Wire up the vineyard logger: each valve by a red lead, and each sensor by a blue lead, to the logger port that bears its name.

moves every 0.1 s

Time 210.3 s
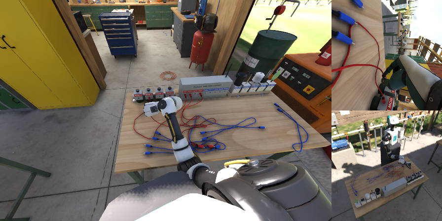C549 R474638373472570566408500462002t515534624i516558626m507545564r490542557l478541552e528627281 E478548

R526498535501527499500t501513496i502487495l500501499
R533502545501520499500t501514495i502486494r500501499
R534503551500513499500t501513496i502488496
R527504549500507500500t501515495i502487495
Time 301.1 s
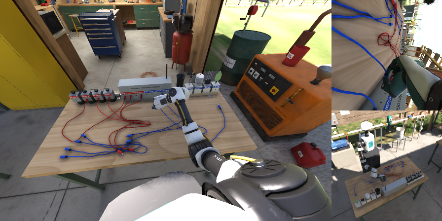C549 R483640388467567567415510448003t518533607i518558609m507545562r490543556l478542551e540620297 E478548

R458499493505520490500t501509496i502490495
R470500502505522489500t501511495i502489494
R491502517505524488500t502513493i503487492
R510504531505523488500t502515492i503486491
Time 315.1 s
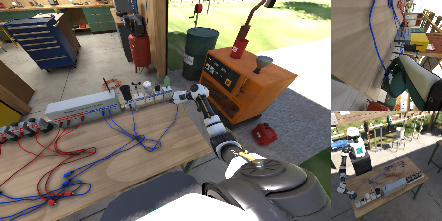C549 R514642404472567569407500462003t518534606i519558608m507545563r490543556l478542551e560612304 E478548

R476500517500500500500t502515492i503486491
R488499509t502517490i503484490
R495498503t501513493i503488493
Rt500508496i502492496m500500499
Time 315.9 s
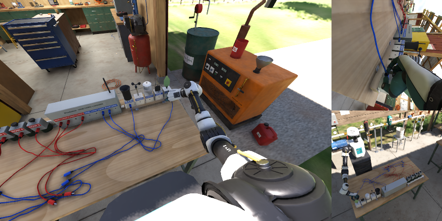C549 R508643409472567569408500462003t518534606i519558608m507545562r490543556l478542551e552610308 E478548

R499498500
R498498502499499499500
R497498504
R497498504499499499500
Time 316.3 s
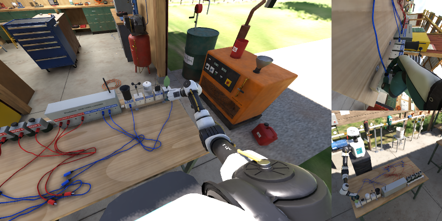C549 R507643410472568568408500461003t518534606i519558608m507545562r490543556l478542551e550609310 E478548

R497499504
R498498503
R499498502
hold
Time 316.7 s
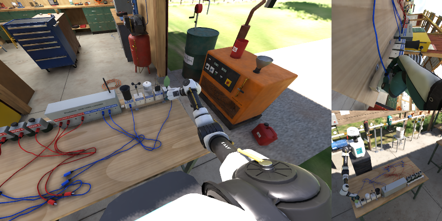C549 R507643412472568568408500461003t518534606i519558608m507545562r490543556l478542551e549607312 E478548

R499498500t501508496i501491495m500500501
Rt501510495i501490494
Rt502512494i502488493
Rt502513493i503487492
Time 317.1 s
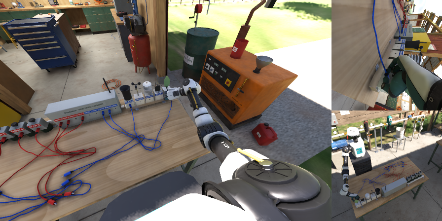C549 R506643412472568568408500461003t518534606i518558608m507545563r490543556l478542551e549607312 E478548

Rt502514493i503486492
Rt501513494i502488493
R500498501t502519489i504482488
R499498503t502520488i504481487
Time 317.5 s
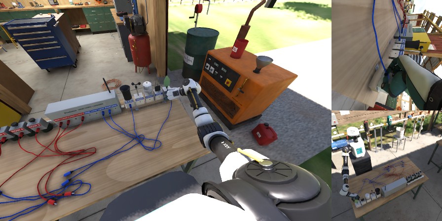C549 R506643412472568568408500461003t519534606i518558608m507545563r490543556l478542551e549607312 E478548

R498498506t501517490i503484490
R498498507t502519488i504481487
R498497508t502522486i504480485
R497498509t502524485i504478484
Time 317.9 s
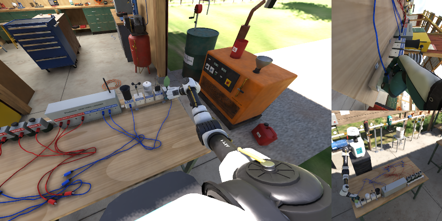C549 R506643414471568567408500461003t519534606i519558607m507545563r490543556l478542551e547605315 E478548

R497498511
R498498511t502524484
R498498511
hold
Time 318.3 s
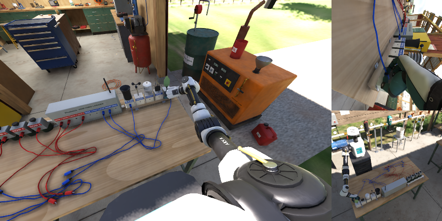C549 R505643416471568567408500460002t520534606i519559607m507545563r490543556l478542551e545602318 E478548

hold
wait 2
R498498510
hold
R498498509
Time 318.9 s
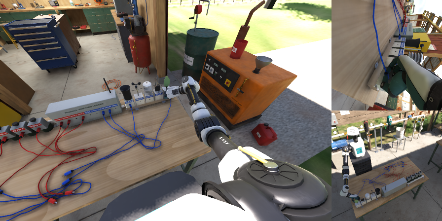C549 R505643417471568567408500460002t521535605i519559607m507545563r490543556l478542551e545602318 E478548

R499499503
R500499497
R500499496
R500499496t500518490i504482489
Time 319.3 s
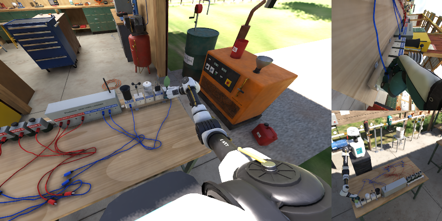C549 R506643415472568568408501461002t520535606i518559608m507545563r490543556l478542551e547605315 E478548

Rt500506497i501493497
Rt500499500i500501500
Rt501496501i500503500
Rt501495501i500504500
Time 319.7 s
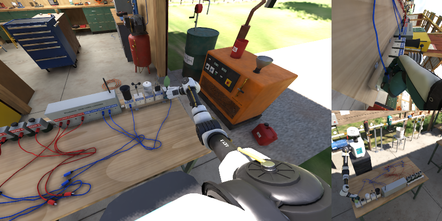C549 R506643414472568568408501461004t520533606i518560608m507545563r490543556l478542551e547605314 E478548

R500498498i500503499
Rt499499499m500499503r500498502l500499502
Rt498500499i500501500m500499506r500499504l500499503
Rr500498507l501498506
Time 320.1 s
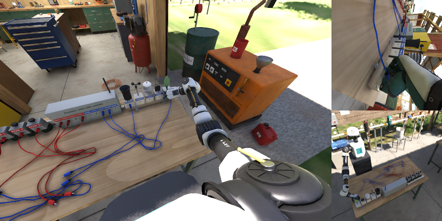C549 R506643414472568568408501461009t520530606i518563607m507544565r490542557l478542552e547605314 E478548

R501494496t498500500m500500506l500499503
R502490492m500500506r500500504
R504486488r500500502l500500502
R504485487r500500502
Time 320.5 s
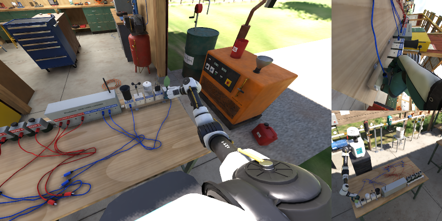C549 R507640412472568568408501461008t518530606i518564608m507544573r490541563l478540556e549607312 E478548

R502488491
R500493495r500500502l500500501
Rr500499501l500500501
Rr500499501
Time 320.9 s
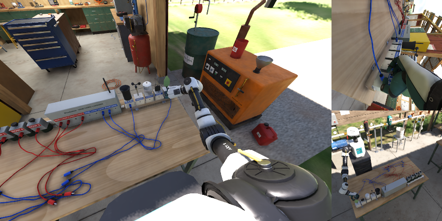C549 R507638410472568568408501461008t518530606i518564608m507544574r490541566l478540558e551608310 E478548

hold
Rt500499502i499502502
Rt500493509i498510510
Rt501478517i497525517l501499501
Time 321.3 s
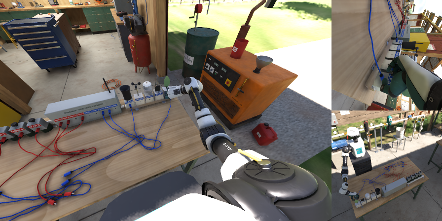C549 R507638410472568568408500461016t518526612i516570615m507544574r490540566l478540559e551608310 E478548

Rt500469516i498533513
Rt498467508i500527505
Ri501515500
Rt497489498i500508499
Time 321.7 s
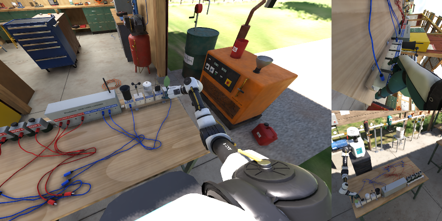C549 R507638410472568568408501461068t517491624i516603624m507544574r490540566l479539559e551608310 E478548

hold
hold
R502495493t500505501i500495501
R505492486t500511501i500488501
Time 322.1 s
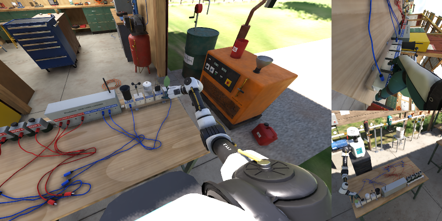C549 R508637408472568568408501461066t515491624i515600626m507544574r490540566l479539559e552609310 E478548

R509489477t500515501i500488501
R510487472t500512500i500492499
R511486470t500511500i500492499
R509486473t500512500i500490500
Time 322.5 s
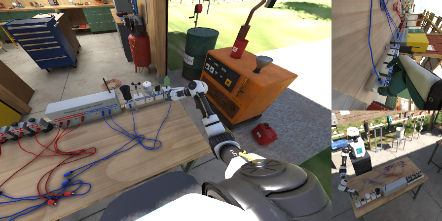C549 R512633399472568568408501461043t515507624i515587625m507544574r490540566l479539559e561613303 E478548

R506491482t500513500i500488500
R502495492t500511500i500488500
Rt500509500i500488500
Rt500508500i500488500
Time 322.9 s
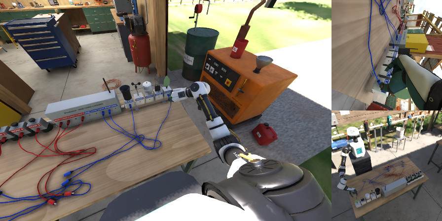C549 R513632396472568568408501461022t515521625i515572626m507544574r490540566l479539559e566613300 E478548

Rt500509500i500495500
Rt500503500i500494500 B500501501
Rt500504500i500497500 B499506505
Rt500504499i500495499 B498515513
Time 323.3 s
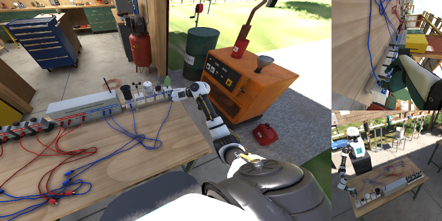C549 R513632396472568568408500461013t515527625i515565626m507544574r490540566l479539559e565613300 E478548

Rt501514496i502487496m500500498r500501498l500500498 B497525523
Rt500502500i499500500m499500500r500501500l500500501 B495535532
Ri499504501l500500501 B493545540
Ri499507502r500500501l500500501 B492552547
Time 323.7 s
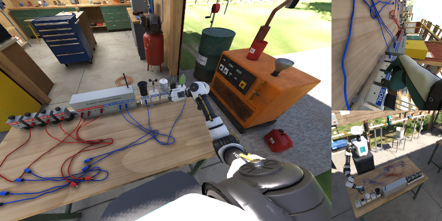C549 R512632395472568568408500461007t515531624i515563625m506544574r490541566l479539560e568614299 E478548

Rm500500501 B491558553
B490562557
B489565559
B488565559
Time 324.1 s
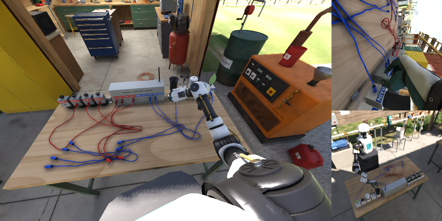C549 R513632396472568568408501461009t515530624i515564625m506544575r490541566l479539560e570613300 E478548

B489563558
B489562557
B490556552
B492551546
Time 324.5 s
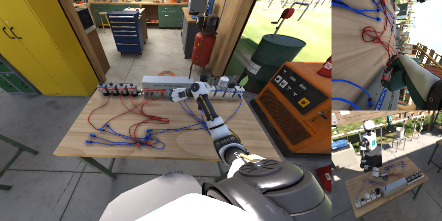C549 R514631396472568568408501461009t515530624i515564625m506544575r490541566l479539560e571613300 E478548

B493544540
B495535532
B496525524
B498515514
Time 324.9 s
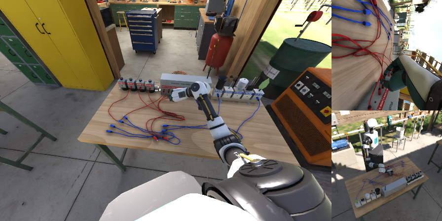C549 R514631396472568568408501461009t515530624i515564625m506544575r490541566l479539560e569613301 E478548

hold
hold
hold
hold
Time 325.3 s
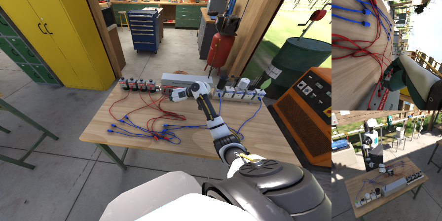C549 R513632396472568568408500461009t515530624i515564625m506544575r490541566l479539560e565613300 E478548

hold
hold
R498498498
hold
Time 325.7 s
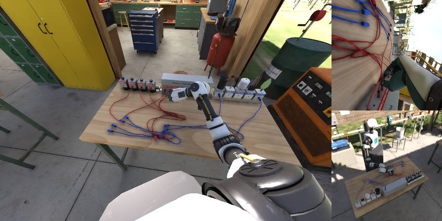C549 R513632396472568568408501461009t515530624i515564625m506544575r490541566l479539560e566613300 E478548

hold
R500498492497504499500
R500498484493509498500
R499499476488516496500
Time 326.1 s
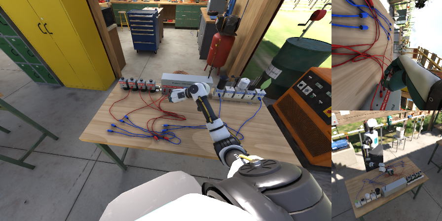C549 R513632392478572565405500468009t515530624i515564625m506544575r490541566l479539560e566615298 E478548

R499499474485521496500
R499500474481524497500
R500500476480525498500
R500500478478527499500
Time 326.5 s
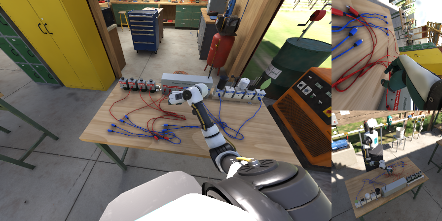C549 R515633383499587549400500498009t515530624i515564625m506544575r490541566l479539560e562619293 E478548

R500500479478528501500
R501499481478528504500
R502499482478527506500
R502500483479527508500
